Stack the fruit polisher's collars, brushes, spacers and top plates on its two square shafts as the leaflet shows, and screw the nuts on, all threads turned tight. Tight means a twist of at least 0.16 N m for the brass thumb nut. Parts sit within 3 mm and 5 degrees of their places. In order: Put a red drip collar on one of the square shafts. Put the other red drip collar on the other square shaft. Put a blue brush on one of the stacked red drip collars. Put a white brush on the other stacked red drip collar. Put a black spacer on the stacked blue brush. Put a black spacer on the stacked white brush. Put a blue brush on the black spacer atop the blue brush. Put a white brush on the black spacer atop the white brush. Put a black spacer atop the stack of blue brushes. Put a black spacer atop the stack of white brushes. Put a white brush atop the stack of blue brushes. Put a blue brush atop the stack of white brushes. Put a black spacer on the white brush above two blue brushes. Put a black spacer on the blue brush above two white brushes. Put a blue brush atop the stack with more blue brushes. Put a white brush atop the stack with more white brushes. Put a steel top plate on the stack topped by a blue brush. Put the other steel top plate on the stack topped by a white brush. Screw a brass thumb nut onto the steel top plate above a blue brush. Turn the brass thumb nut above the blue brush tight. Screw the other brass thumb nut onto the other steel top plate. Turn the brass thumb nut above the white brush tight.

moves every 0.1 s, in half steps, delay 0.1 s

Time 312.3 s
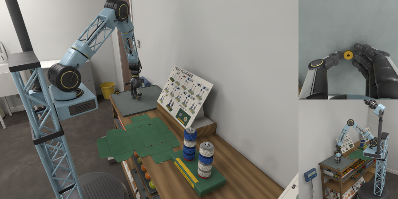C527 R470675617500600500461500592027t500474676i530523678m500524678r470523678e456505563

Rt500506498i500498499m500498499r500498499
Rt500508498i500496499m500496499r500496499
Rm500495499
R500496500i500497500m500494499r500497500
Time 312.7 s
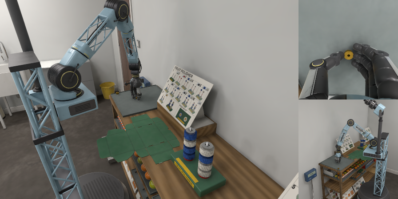C527 R470675617500600500461500592024t500477675i530521677m500525678r470521677e456505563

R502492499
R503480493m500492498
R505468482i500498500r500498500
R517460453t500505499
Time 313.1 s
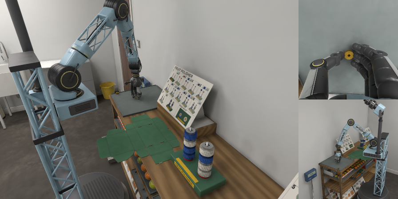C527 R471672615500600500461500592024t500478675i530519677m500525678r470519677e456502560

R532458424m500492498
R539458406
R540460400m500491498
R540462400
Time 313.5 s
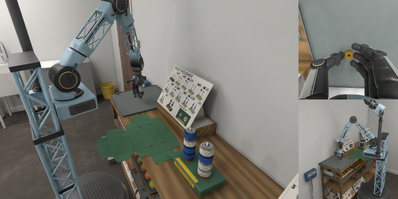C527 R477664600500600500461500592024t500478675i530518677m500525679r470518677e457495549

R542464399
R542464399
R542466399498502501500
R542466399
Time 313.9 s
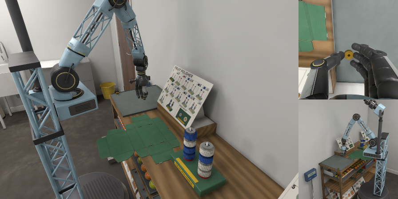C527 R488655576500600500461500592024t500478675i530518677m500524679r470518677e459485527

R541468397
R541466397
R541468397
R542468399500502500500e494480413
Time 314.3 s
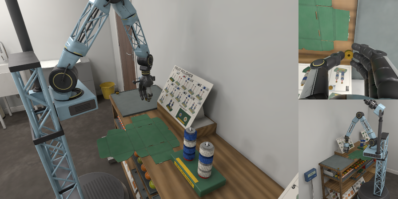C527 R495649557500600500461500592024t500478675i530518677m500524679r470517677e459481514

R544470398e492484414
R543468396e486484423
R539468399e483486430
R542468399e482488435
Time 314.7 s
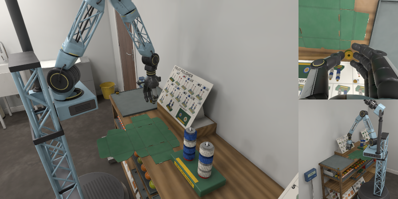C527 R505642535500600500462500593024t500478675i530518677m500524679r470517677e456477496

R543470396
R542470399
R542470399
R542470399500502500500
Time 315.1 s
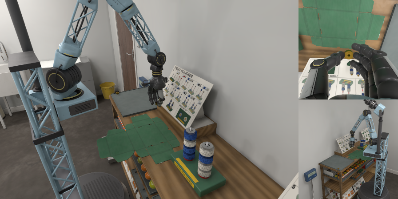C527 R515635511500600500462500593024t500478675i530518677m500524679r470517677e451474479

R543472396
R543472396
R541472397
R541472397
